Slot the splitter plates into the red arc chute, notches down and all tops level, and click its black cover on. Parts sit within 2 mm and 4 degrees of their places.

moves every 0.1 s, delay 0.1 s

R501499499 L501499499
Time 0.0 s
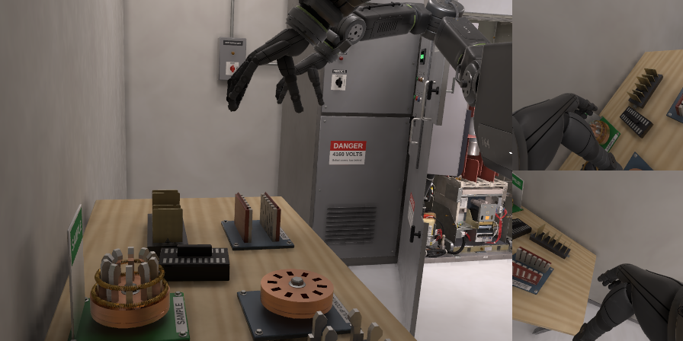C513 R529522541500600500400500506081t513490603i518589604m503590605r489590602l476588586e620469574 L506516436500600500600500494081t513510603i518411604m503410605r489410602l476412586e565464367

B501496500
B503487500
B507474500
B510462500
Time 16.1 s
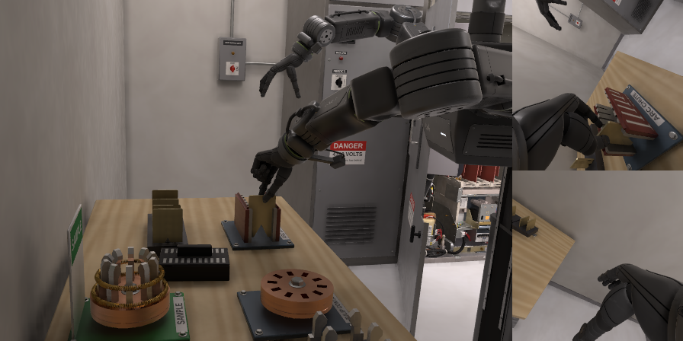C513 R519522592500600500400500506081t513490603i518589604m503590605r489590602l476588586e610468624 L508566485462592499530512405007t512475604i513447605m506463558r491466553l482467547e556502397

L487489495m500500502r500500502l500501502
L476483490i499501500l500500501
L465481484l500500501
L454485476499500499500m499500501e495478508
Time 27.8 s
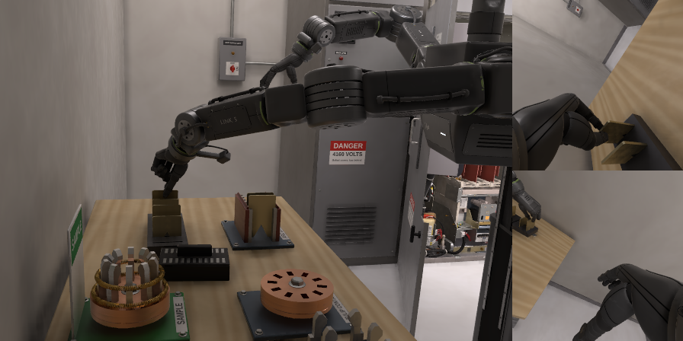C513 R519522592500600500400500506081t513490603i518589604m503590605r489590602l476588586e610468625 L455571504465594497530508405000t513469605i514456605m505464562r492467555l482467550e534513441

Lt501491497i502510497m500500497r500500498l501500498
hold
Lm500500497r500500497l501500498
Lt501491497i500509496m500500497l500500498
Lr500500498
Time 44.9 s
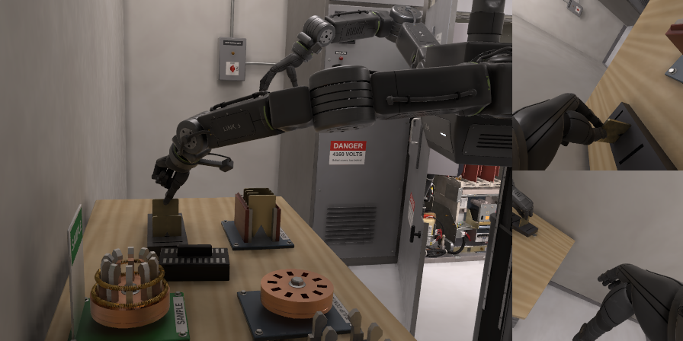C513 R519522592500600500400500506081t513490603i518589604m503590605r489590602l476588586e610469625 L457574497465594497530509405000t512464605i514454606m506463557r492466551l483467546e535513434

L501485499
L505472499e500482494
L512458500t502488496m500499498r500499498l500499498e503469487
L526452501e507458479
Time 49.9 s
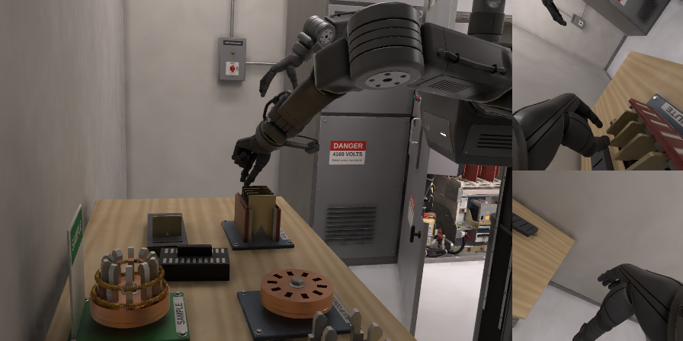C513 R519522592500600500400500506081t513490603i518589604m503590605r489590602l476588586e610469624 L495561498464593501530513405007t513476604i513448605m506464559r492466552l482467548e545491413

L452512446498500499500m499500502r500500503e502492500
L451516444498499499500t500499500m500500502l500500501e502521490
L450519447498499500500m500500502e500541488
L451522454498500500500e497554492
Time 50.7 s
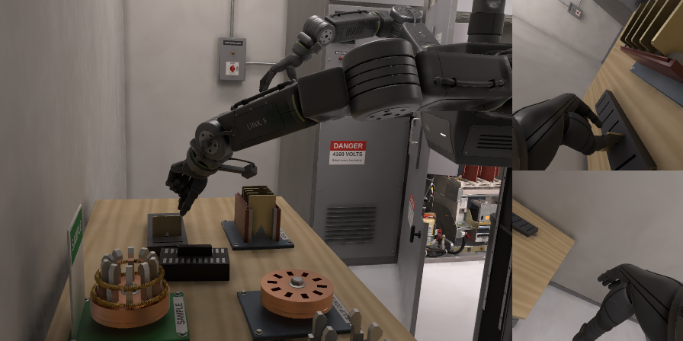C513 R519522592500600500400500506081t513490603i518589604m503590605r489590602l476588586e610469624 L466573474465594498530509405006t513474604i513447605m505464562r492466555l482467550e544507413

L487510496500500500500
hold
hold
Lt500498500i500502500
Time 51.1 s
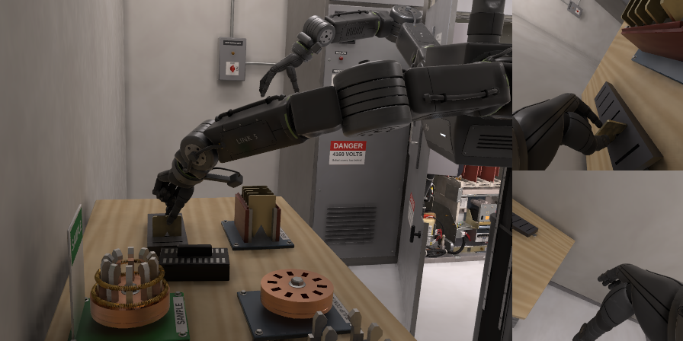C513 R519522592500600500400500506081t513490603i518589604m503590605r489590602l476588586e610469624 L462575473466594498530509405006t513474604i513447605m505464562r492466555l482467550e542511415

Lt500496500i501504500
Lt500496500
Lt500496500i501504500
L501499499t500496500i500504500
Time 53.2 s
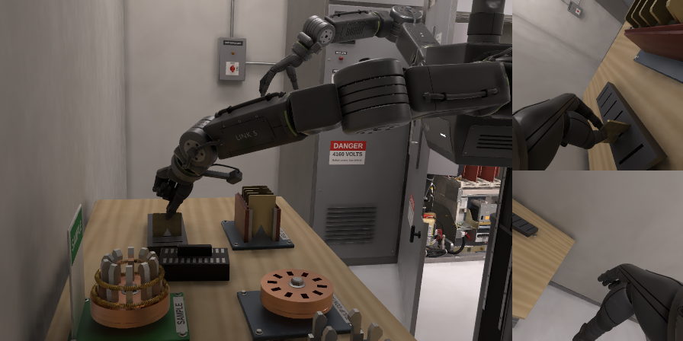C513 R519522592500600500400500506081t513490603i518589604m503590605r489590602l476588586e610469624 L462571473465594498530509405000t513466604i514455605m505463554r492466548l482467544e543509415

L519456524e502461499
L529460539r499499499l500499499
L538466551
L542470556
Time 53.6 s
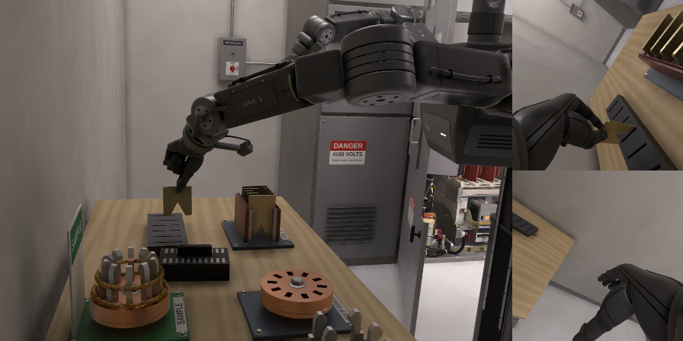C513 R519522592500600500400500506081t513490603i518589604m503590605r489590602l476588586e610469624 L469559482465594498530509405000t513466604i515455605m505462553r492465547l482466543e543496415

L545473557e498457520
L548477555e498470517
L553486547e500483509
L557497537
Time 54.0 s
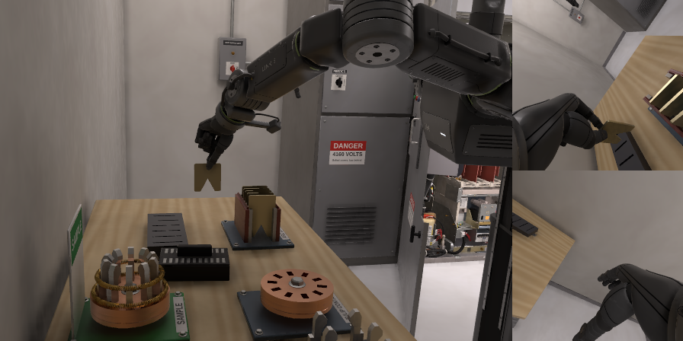C513 R519522592500600500400500506081t513490603i518589604m503590605r489590602l476588586e610468624 L483552499465594497530508405000t513466604i515455605m505462553r491465547l482465543e543485420

L555505526
L550510518
L539510512
L529508508t502492497m500500499r500499499
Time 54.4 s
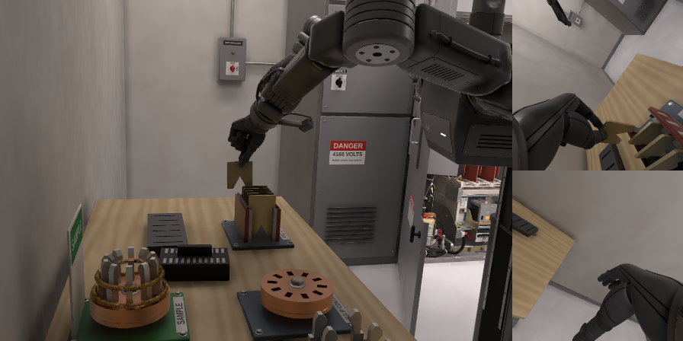C513 R519522592500600500400500506081t513490603i518589604m503590605r489590602l476588586e610469624 L499554505465594497530509405000t513466604i515455605m505462553r491465547l482465543e543487418

L518505504
hold
L505501500
hold
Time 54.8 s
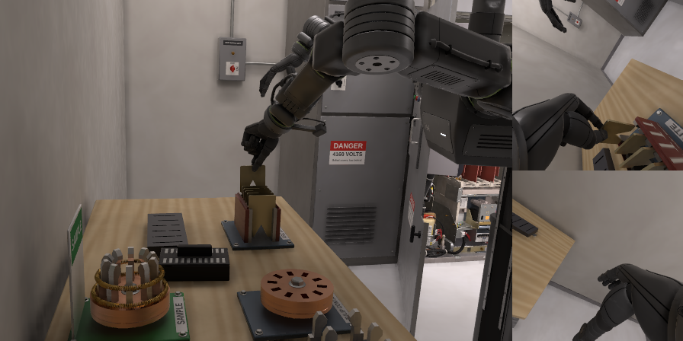C513 R519522592500600500400500506081t513490603i518589604m503590605r489590602l476588586e610469624 L503556506465594498530509405000t514466604i515455605m505462552r491464547l482465543e543489418

hold
hold
L501500499500501501500
L502501499499502501500
L502503499
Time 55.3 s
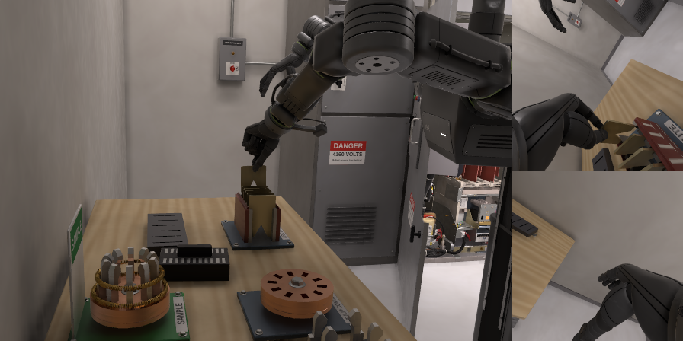C513 R519522592500600500400500506081t513490603i518589604m503590605r489590602l476588586e610469624 L503556506465594498530509405000t514466604i515455605m505462552r491464547l482465543e543489418

L502505499
L501508499
L501512499
L501517499
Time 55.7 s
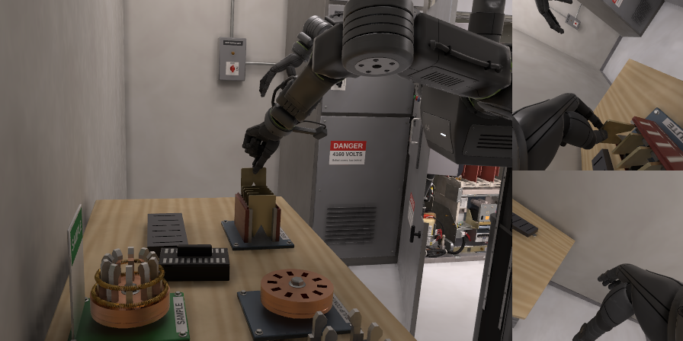C513 R519522592500600500400500506081t513490603i518589604m503590605r489590602l476588586e610469624 L503557506465593498528508404000t514466604i515455605m505462552r491464547l482465543e543490418

L501521499
L501520499
L501518500
L502512500
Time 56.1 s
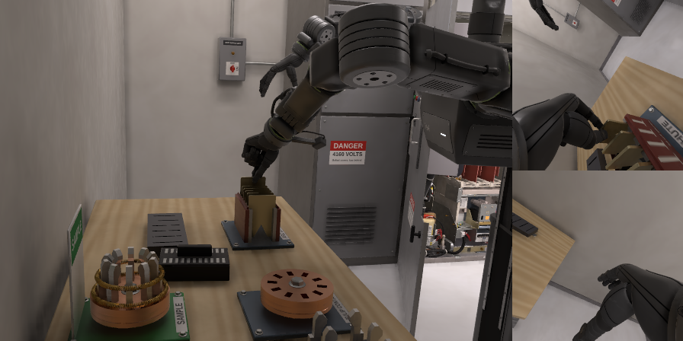C513 R519522592500600500400500506081t513490603i518589604m503590605r489590602l476588586e610469624 L503563506465594497528508404000t514466604i515455605m505462552r491464547l482465543e542495418

hold
hold
hold
L501499499
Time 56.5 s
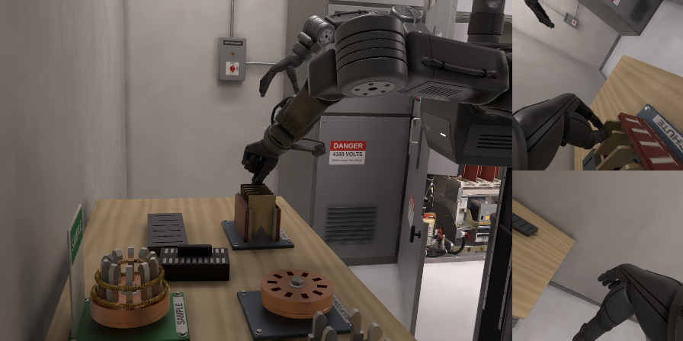C513 R519522592500600500400500506081t513490603i518589604m503590605r489590602l476588586e610469624 L503566506465593497528508404000t514466604i515455605m505462552r491464547l482465543e541497418

hold
hold
L501499500t501494498i500506498
Lt500498500i500502500
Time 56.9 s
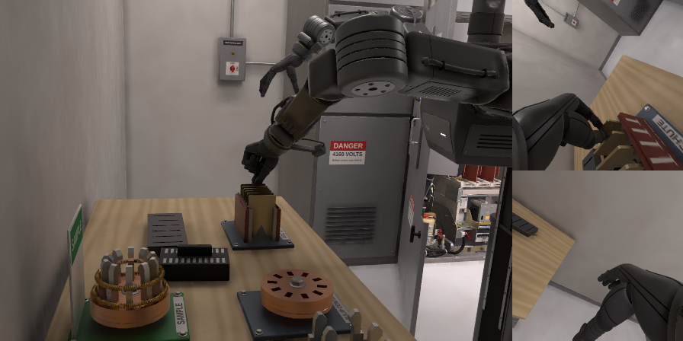C513 R519522592500600500400500506081t513490603i518589604m503590605r489590602l476588586e610469624 L503566506465593497528508404000t514466604i515455605m505462552r491464547l482465543e541497418

L500499501t500501500i500499500
L500500502t500501500
Lt500502499i500498499
L500498502t500502500i500497500
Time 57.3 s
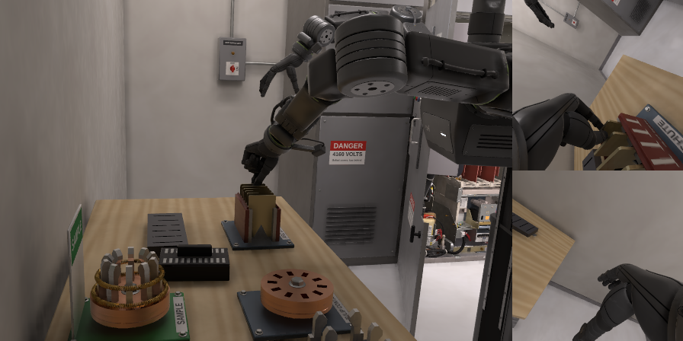C513 R519522592500600500400500506081t513490603i518589604m503590605r489590602l476588586e610469624 L503566507465593497528508404000t513469605i514454605m505462552r491464547l482465543e541497419

L497490500t500504500i499494500m500500502r500500501l500500501e500489503
L493481497500499500500t500505500m500500504r500501503l500501503e502481502
L489477488501494499500t500505500i499496500m500501507r500502506e505481497
L487479478503488498500t499503500i499497500m500500504r500501504l501501505e509487488
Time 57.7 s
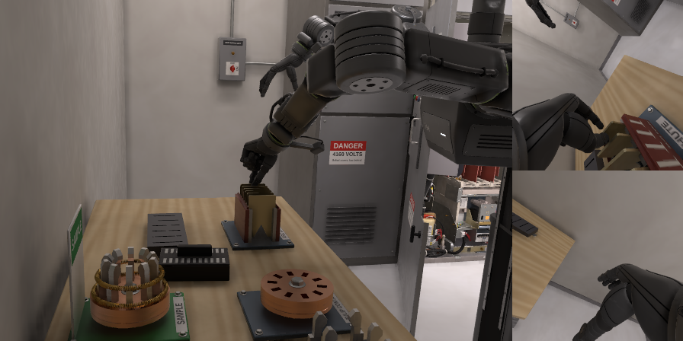C513 R519522592500600500400500506081t513490603i518589604m503590605r489590602l476588586e610469624 L502563507465594497529508405005t513473604i514449605m506463555r492465549l482466544e541493419

L486487467504482497500t499507500i499493500m500500502l500500503
L486495459505478496500t499511500i499488500m500500502r500500502
L486500455505475495500t500516500i500484500l500500501
L486502453505473495500t500518500i500482500l500500501
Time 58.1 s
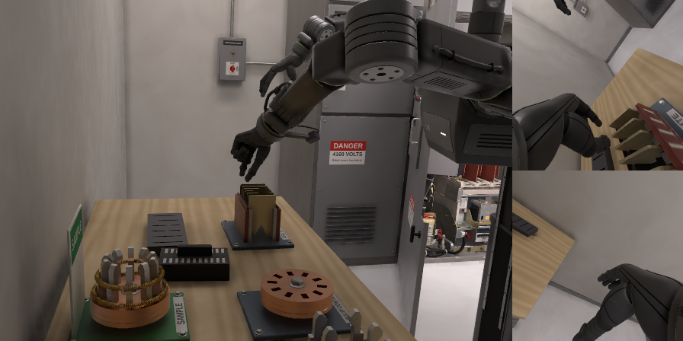C513 R519522592500600500400500506081t513490603i518589604m503590605r489590602l476588586e610468625 L497559498469595495545510412018t512482604i513440605m506463559r492466553l482466548e545493412

L486502453505472495500t500519500i500481500m500500503r500500502
L486502453506472495500t500515500i500485500e515506480
L486502453506473495500l501500501e514507482
L486502453506473495500i500496500e514505483
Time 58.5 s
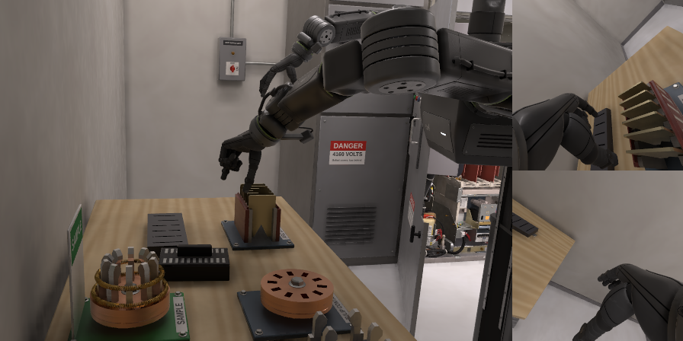C513 R519522592500600500400500506081t513490603i518589604m503590605r489590602l476588586e610468624 L492560484476597493569512429049t512502605i512418605m506463562r492466555l481466549e550496405

L486503453505473495500r500501501e512506486
L486503453505473495500l500501501e511505488
L486503453505473495500
L486503453505472495500
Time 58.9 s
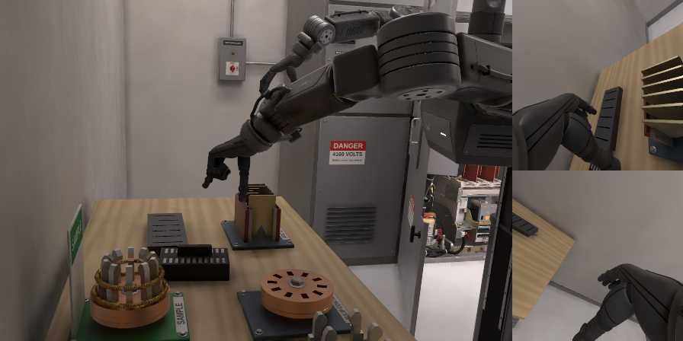C513 R519522592500600500400500506081t513490603i518589604m503590605r489590602l476588586e610469624 L487561470484598493587510451053t512505605i512416605m506463562r492466556l482467550e553497400

L486506455506473494500
L487510456506473494500
L488516461505473495500
L490521465505474495500
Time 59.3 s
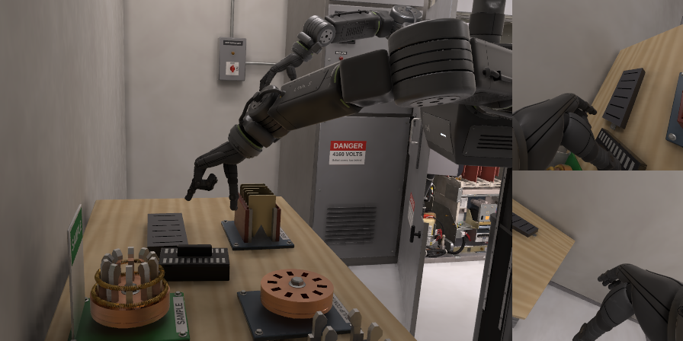C513 R519522592500600500400500506081t513490603i518589604m503590605r489590602l476588586e610469624 L482563457492600495597506478053t512505605i512416605m506463562r492467556l482467550e556500398

L491523471504476496500e495508504
L493523477504480496500
L495519484503485497500
L497515489502489498500
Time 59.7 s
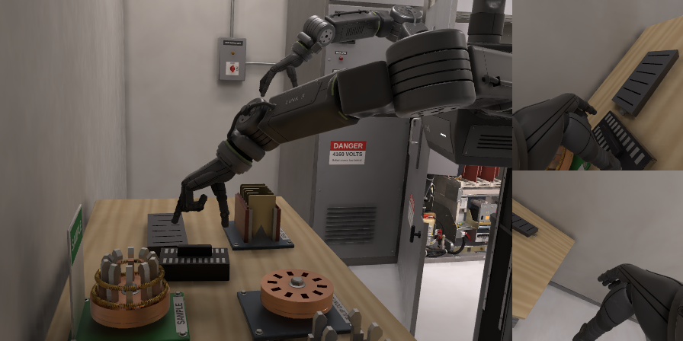C513 R519522592500600500400500506081t513490603i518589604m503590605r489590602l476588586e610469624 L479570449498600499600502503053t512505605i512416605m506463562r492467556l482467550e555502399

L499510493501493499500
hold
hold
hold
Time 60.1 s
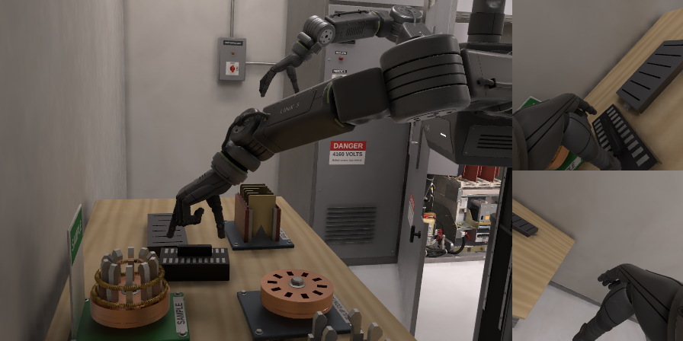C513 R519522592500600500400500506081t513490603i518589604m503590605r489590602l476588586e610469624 L478573446500600500599500511053t512505605i512416605m506463562r492467556l482467550e554503399

hold
L501508501
L501516501500499500500
L501521501
L501521501
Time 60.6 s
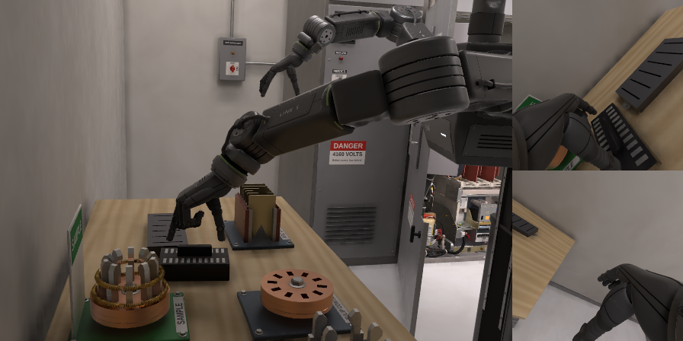C513 R519522592500600500400500506081t513490603i518589604m503590605r489590602l476588586e610469624 L478576447500600500599500511053t512505605i512416605m506463562r492467556l482467550e553505400

L501515500
L501509500
hold
Lt500498500i500501500
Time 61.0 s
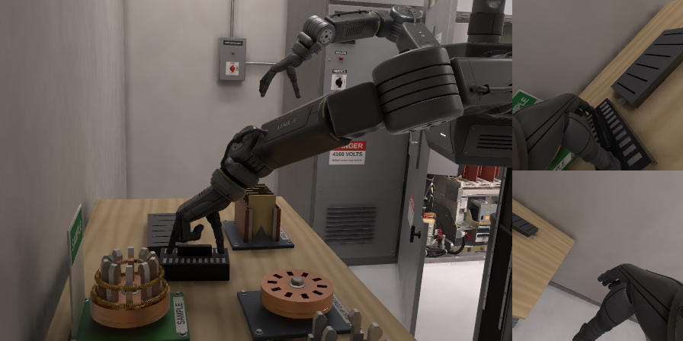C513 R519522592500600500400500506081t513490603i518589604m503590605r489590602l476588586e610469624 L478581447500600500599500512053t512505605i512416605m506463562r492467556l482467550e553507401

Lt500492500i500507500
Lt500489500i500510500
Lt500489500i500510500
Lt500499500i500499500
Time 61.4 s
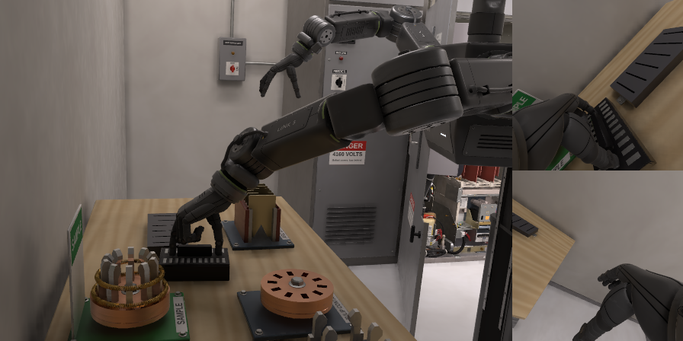C513 R519522592500600500400500506081t513490603i518589604m503590605r489590602l476588586e610469624 L478581447500600500599500512040t512496605i513424606m506463562r492467556l482467550e553507401

L501499500t500497500i500503500m500500499r500499499l500500499
Lt501493500i501508500m500500497r500500497l501500498
Lt501488500i501512500
Lt501488500i501512500m500500497l501499498
Lm500500497r500500498l501500498
Lt500488499r500500498
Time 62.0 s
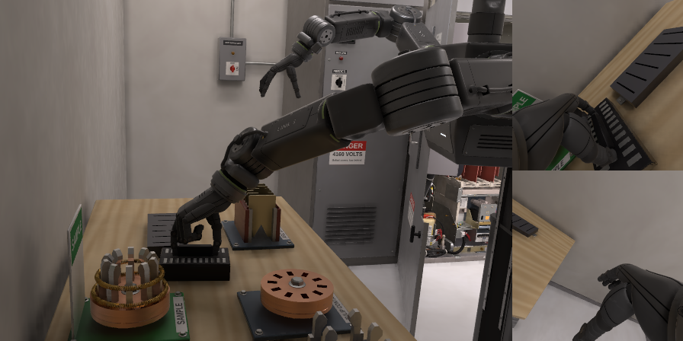C513 R519522592500600500400500506081t513490603i518589604m503590605r489590602l476588586e610469624 L478581447500600500599500512037t513494605i513426606m506463559r492467553l483467548e552507401

Lm500500497r500500498l500500498
Lr500500498l500500498
hold
Lm500500498r500500498l500500498
L501498500
L501490500
L501481500m500499498r500499499l500499499
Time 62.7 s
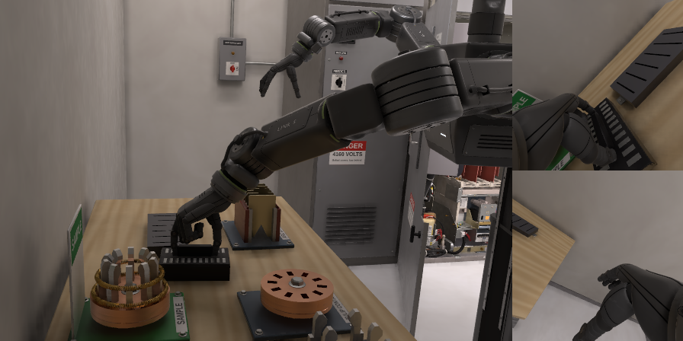C513 R519522592500600500400500506081t513490603i518589604m503590605r489590602l476588586e610469624 L478581447500600500599500512037t512494605i513426606m506463554r492467549l482467544e553507401

L501469501500504500500
L502461502500509500500e508481493
L503455505500516500500e509479492
L505453507500522500500t501489500r500499499l500499499e511479491
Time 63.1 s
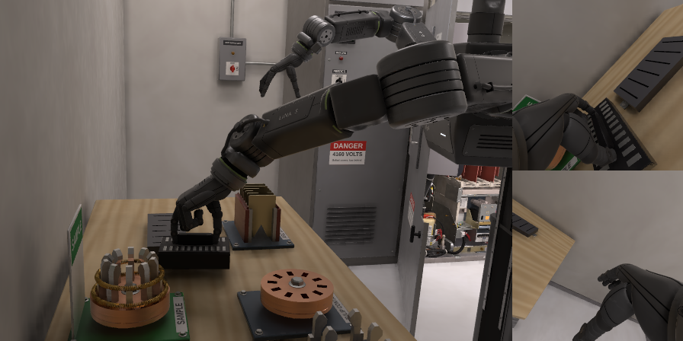C513 R519522592500600500400500506081t513490603i518589604m503590605r489590602l476588586e610469624 L478573447500600500600500507037t512494605i513426606m506462553r492466548l482466544e555502399

L506453509500525500500e512480491
L506455510500527500500e512481492
L508459514500527500500
L510464518500527500500t501488499r499499499
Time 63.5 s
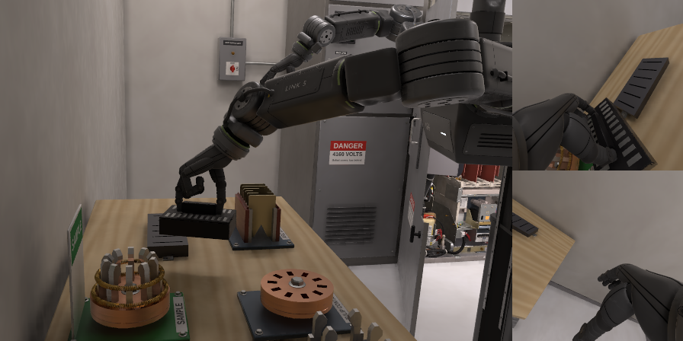C513 R519522592500600500400500506081t513490603i518589604m503590605r489590602l476588586e610468624 L480559450500600500598500482037t513494605i513426606m506462553r492465548l482465543e558497396

L513472524500527500500
L516480529501527500500
L518488534501527500500
L521494538501527500500
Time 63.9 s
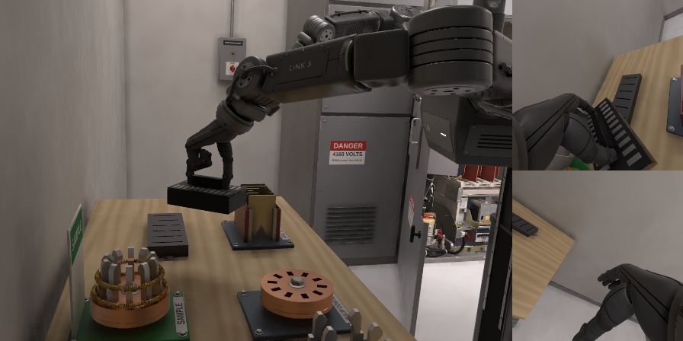C513 R519522592500600500400500506081t513490603i518589604m503590605r489590602l476588586e610468624 L484551457500600500589500455037t513494605i513426606m506462553r491464547l482465543e559495396

L522498541500528500500
L523499543500528500500
L523499543500527500500e487499512
L523500543501527500500
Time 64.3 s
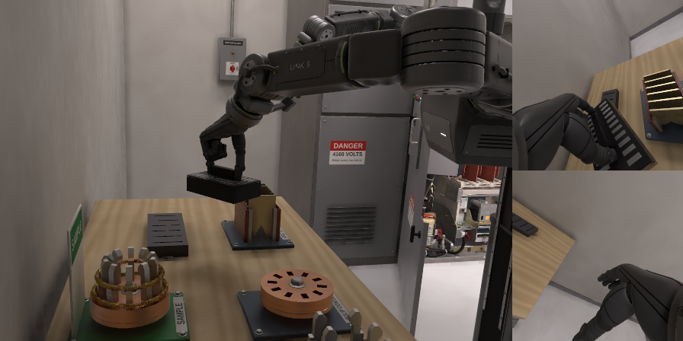C513 R519522592500600500400500506081t513490603i518589604m503590605r489590602l476588586e610468624 L490550469500600500573500431037t513494605i513426606m506462553r491464547l482465543e556495398

L523499543501527500500
L523500542501527500500
L522501541500527500500
L521502539500526500500
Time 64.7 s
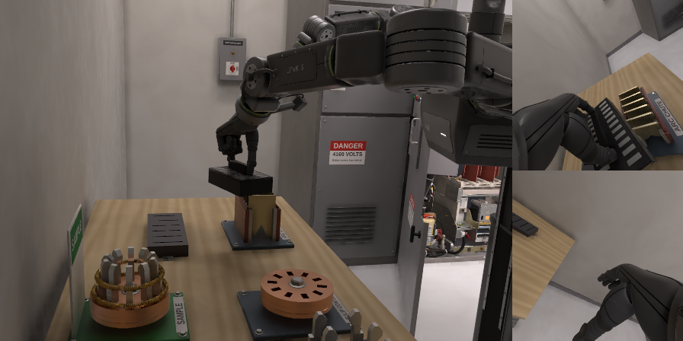C513 R519522592500600500400500506081t513490603i518589604m503590605r489590602l476588586e610468624 L498550482500600500551500414037t513494605i513426606m506462553r491464547l482465543e552496402

L519504535500523499500
L516505529501519499500
L513506522501515500500e489504513
L510505516501511500500
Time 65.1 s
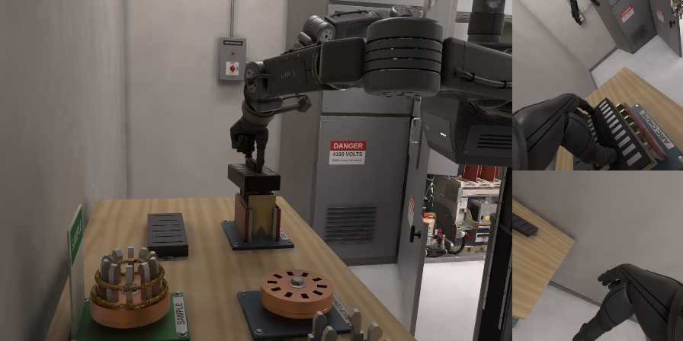C513 R519522592500600500400500506081t513490603i518589604m503590605r489590602l476588586e610468624 L503551492500600500529500404037t513494605i513426606m506462553r491464547l482465543e548498408

hold
hold
hold
hold
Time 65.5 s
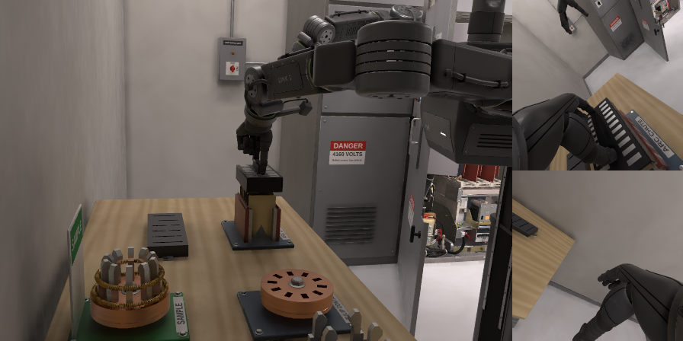C513 R519522592500600500400500506081t513490603i518589604m503590605r489590602l476588586e610468624 L505553495500600500522500402037t513494605i513426606m506462553r491464547l482465543e547498409

hold
L501502500
L500506499
L500509499
L500510499
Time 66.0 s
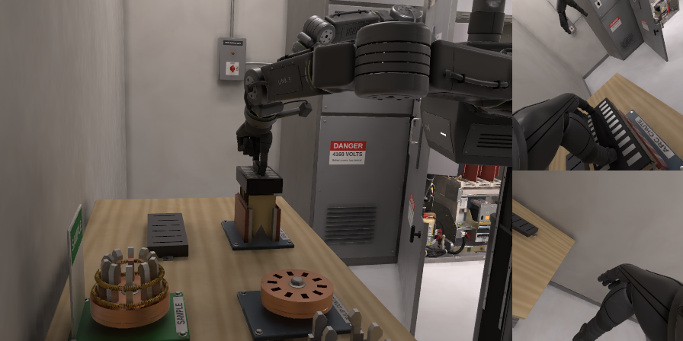C513 R519522592500600500400500506081t513490603i518589604m503590605r489590602l476588586e610468624 L505554495500600500522500402037t513494605i513426606m506462553r491464547l482465543e546499409

L501511499
L501512499
L502513499
L501513500
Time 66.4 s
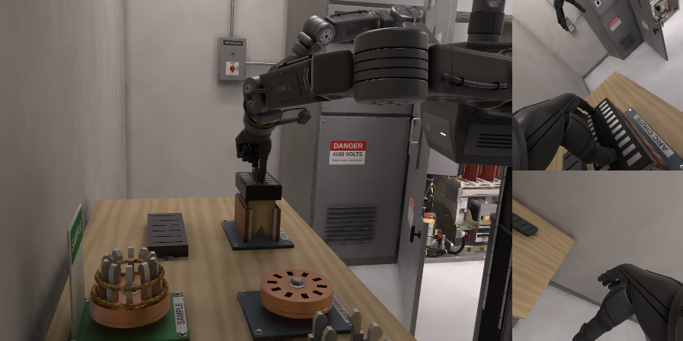C513 R519522592500600500400500506081t513490603i518589604m503590605r489590602l476588586e610468624 L505558495500600500522500402037t513494605i513426606m506462553r491464547l482465543e546501409

L501512500
L501510500
L501507499
hold
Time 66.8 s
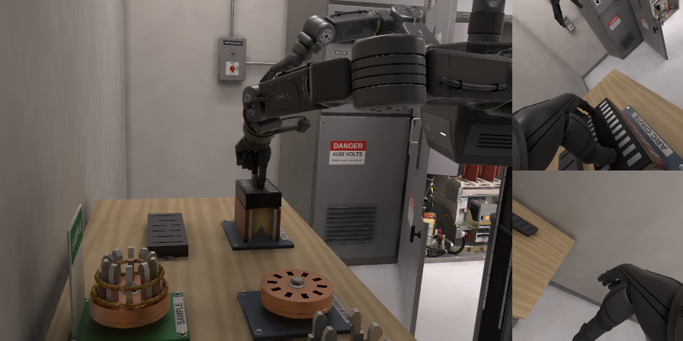C513 R519522592500600500400500506081t513490603i518589604m503590605r489590602l476588586e610468624 L505561495500600500522500402037t513494605i513426606m506462553r491464547l482465543e546502410

hold
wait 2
L501505499
L501508499
L501511499
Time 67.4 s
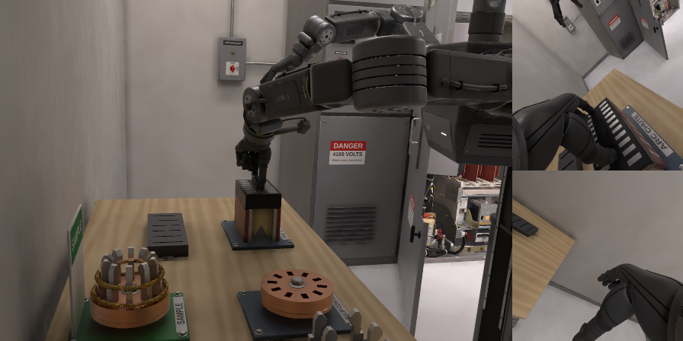C513 R520522592500600500400500506081t513490603i518589604m503590605r489590602l476588586e610468624 L505561495500600501522501402037t513494604i513426606m506462553r491464547l482465543e546503410

L501513499
L501513499
hold
hold
